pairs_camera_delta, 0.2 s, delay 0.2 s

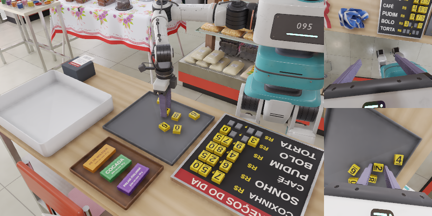R 16 9 1133, 4 79 61, 32 -59 74, 44. L 595 -152 829, 4 79 61, -93 -19 31, 128. Base. Camera 1573, -5 -79 -61

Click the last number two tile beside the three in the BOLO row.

R: position x=-1 y=+0 z=+0 grip=-19 | base forward=+0 left=+0 turn_left=+0.0
